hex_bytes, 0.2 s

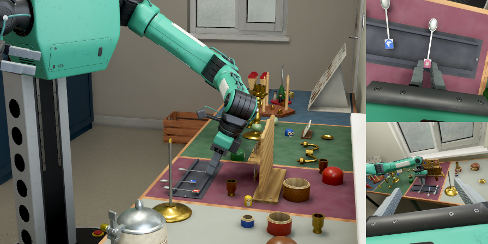R -352 202 1239, 96 23 17, 14 12 -98, 110. L 79 541 1430, -37 92 10, 27 0 96, 15. Camera 566, 0 27 96, 100 1 0

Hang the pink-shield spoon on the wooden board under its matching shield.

8008008008008008000008048028028137FC806E9B
